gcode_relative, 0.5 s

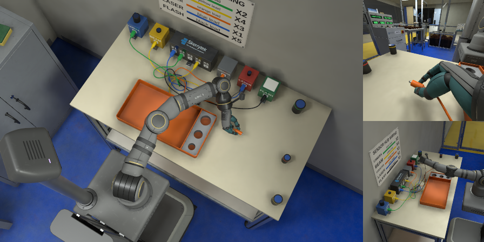R 499 -244 50, 3 -67 -74, -100 -4 0, 4, tips 13 26 104, 14 49 106, 6 36 54. Base. Camera -41 -344 1619, 28 20 -94, 50 -87 -3

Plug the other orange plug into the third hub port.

G91 G1 X19.2 Y40.1 Z38.3 A0.0 B0.0 C11.7 S0.0
M100 (index) -1.0 1.0 -0.6
M100 (middle) 0.0 1.1 -1.2
